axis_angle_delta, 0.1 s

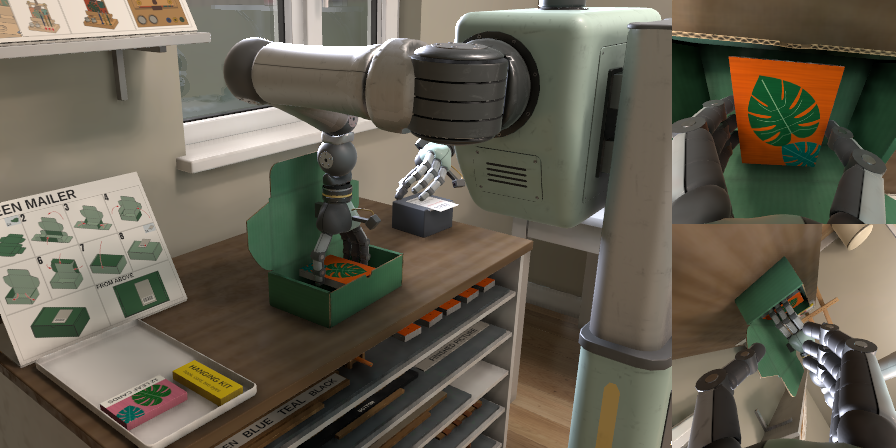R 473 -262 951, 0 88 -47, -86 24 45, 43, tips 0 -31 145, 23 30 147, 0 30 147, -23 30 147. L 481 -23 840, 0 1 -100, -3 100 1, 96, tips 0 55 146, 23 -58 147, 0 -58 147, -23 -58 147. Base. Camera -335 924 1382, 62 -71 -34, -76 -65 -1

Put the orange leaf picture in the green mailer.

right position: 0.0 0.0 0.0; thumb: 0.0 0.0 0.0; index: 0.0 -0.1 0.0; middle: 0.0 -0.1 0.0; ring: 0.0 0.0 0.0
left position: 0.0 0.0 -2.7; rotation: -0.18 -0.98 -0.13 0.2; gripper: 8.1; thumb: 0.0 -1.2 0.0; index: 0.0 0.7 0.0; middle: 0.0 0.6 0.1; ring: 0.0 0.7 0.1
base: 0.0 0.0 0.0
